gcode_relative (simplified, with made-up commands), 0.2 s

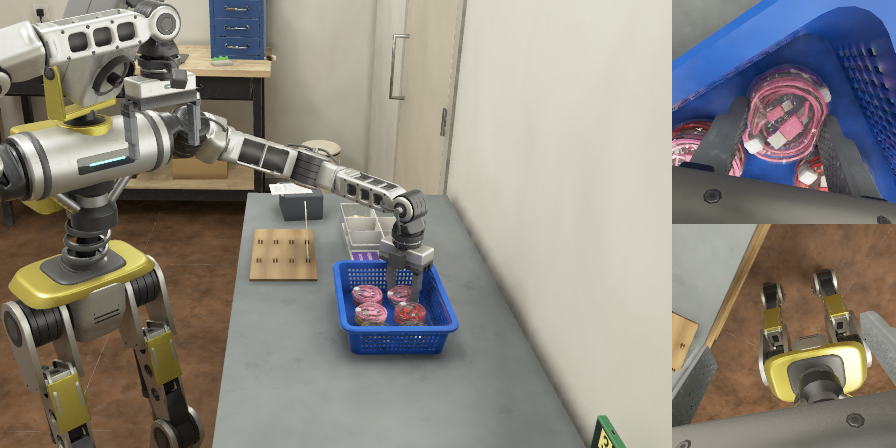R 278 22 419, 0 0 -100, 0 -100 0, 110. L 476 481 30, 0 0 -100, 100 7 0, 52. Base. Camera 1290 -627 805, -62 67 -41, 72 69 4

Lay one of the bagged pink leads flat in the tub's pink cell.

T2 G91 G1 X0.0 Y0.0 Z23.0 A0.0 B0.0 C0.0 S52.1
